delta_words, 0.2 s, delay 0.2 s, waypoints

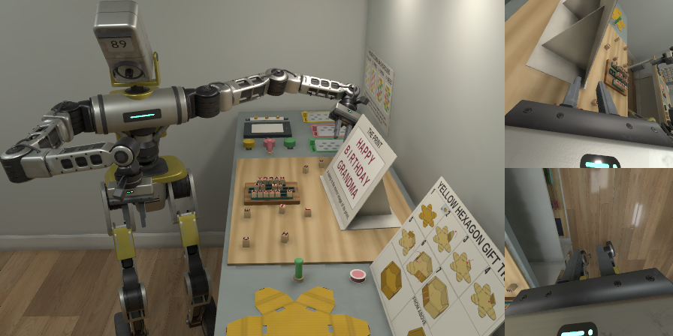R -332 684 1120, 0 100 0, -99 0 -17, 28. L 298 654 1615, -26 54 -80, -87 -50 -5, 30. Base. Camera 790, -1 43 90, 100 3 0

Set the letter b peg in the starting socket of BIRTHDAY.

R right 0 tipaway 0 L left 15 down 11 away 35 B500500500
